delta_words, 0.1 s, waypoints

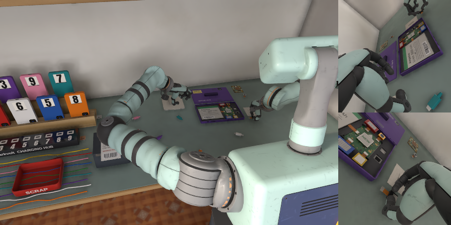R 382 669 786, 1 100 -1, -4 1 100, 3, tips 15 28 91, 16 50 92, 6 37 56. L 65 612 818, 16 98 8, -87 18 -46, 19, tips 14 -17 90, 14 -62 91, 6 -37 62. Base. Camera 683, 1 63 77, 100 -1 0

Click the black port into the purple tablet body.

R left 19 up 13 away 19 close 3t501509495i501491495m500501498 L down 1 tipaway 0 close 1t500500500i500500500m500500500 B500500500
